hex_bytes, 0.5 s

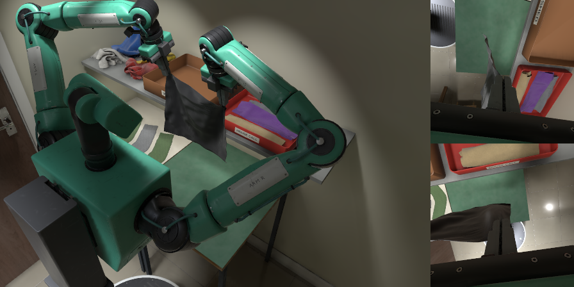R 44 559 845, 14 97 19, 80 1 -60, 2. L -150 544 992, 22 97 12, 57 -23 79, 2. Base. Camera 1960, 2 66 75, 100 -3 0

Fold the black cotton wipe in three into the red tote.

8857FB5C5800800800FFF7BB87F5C1800800800FFF800800800
